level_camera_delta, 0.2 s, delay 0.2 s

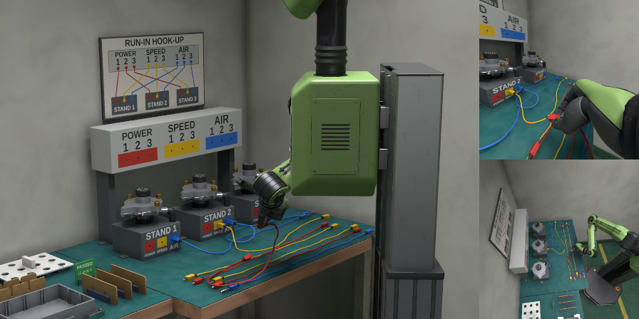R 62 618 2028, -29 87 40, 55 -19 81, 1, tips 16 36 124, 16 59 125, 7 45 63, -10 43 56. Base. Camera 733, 0 21 98, 100 1 0

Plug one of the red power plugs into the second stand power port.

R444527573505513518499t502520493i504480492m500500501r500499500 B500500500
